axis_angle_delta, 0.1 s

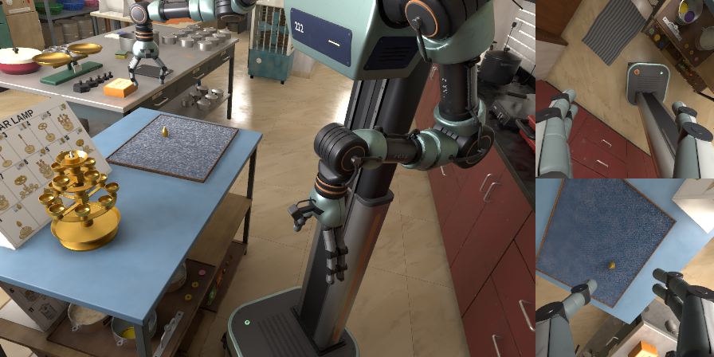R 357 -717 1048, 0 2 -100, 100 -4 0, 77, tips 0 -48 146, 12 46 147, -12 46 147. L 204 236 1016, 0 0 -100, -1 -100 0, 126, tips 0 75 145, 12 -74 147, -12 -74 147. Base. Camera 571 646 1526, -41 -73 -55, -90 43 10

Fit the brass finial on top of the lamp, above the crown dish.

right position: -3.8 -2.9 -1.9; rotation: -0.08 -0.02 1.00 8.0; gripper: 7.7; thumb: 0.0 -0.1 0.0; index: 0.0 0.0 0.0; middle: 0.0 0.0 0.0
left position: 0.0 0.0 0.0
base: 0.0 0.0 0.0
